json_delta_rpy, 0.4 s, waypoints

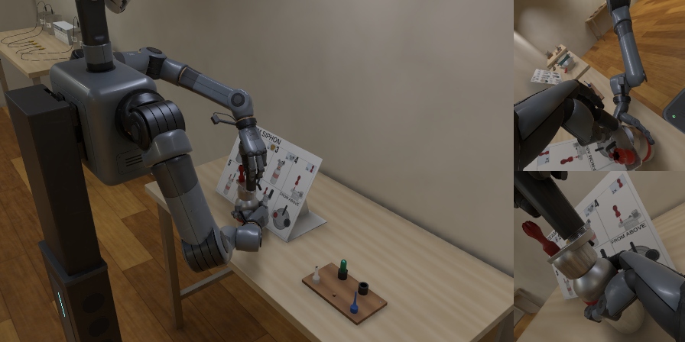R 450 -20 90, 8 95 -29, 100 -9 -1, 65, tips 17 6 123, 27 87 124, 6 89 124, -17 91 121. L 444 -61 256, -1 -1 -100, 22 98 -1, 38, tips 17 -19 124, 26 -74 124, 6 -74 125, -13 -40 67. Base. Camera -368 -1128 1010, 54 69 -49, 78 -62 -1

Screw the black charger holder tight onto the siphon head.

{"right": {"position": {"x": 0.5, "y": -0.1, "z": 0.8}, "rotation": {"roll": -0.1, "pitch": 0.0, "yaw": 0.4}, "grip": 0.53, "thumb": {"thumb_x": 1.0, "thumb_y": 16.6, "thumb_z": -0.1}, "index": {"index_x": -1.0, "index_y": -9.4, "index_z": 0.1}, "middle": {"middle_x": 1.0, "middle_y": -4.0, "middle_z": -0.5}, "ring": {"ring_x": 0.0, "ring_y": -3.8, "ring_z": 0.4}}, "left": {"position": {"x": -0.2, "y": -0.2, "z": 0.6}, "rotation": {"roll": -0.1, "pitch": -0.2, "yaw": -0.3}, "grip": 0.28, "thumb": {"thumb_x": 0.0, "thumb_y": -3.8, "thumb_z": 0.0}, "index": {"index_x": -0.1, "index_y": 1.7, "index_z": 0.0}, "middle": {"middle_x": 0.0, "middle_y": 1.7, "middle_z": 0.0}, "ring": {"ring_x": 0.0, "ring_y": 0.4, "ring_z": -0.1}}, "base": {"forward": 0.1, "left": 0.0, "turn_left": 0.0}}
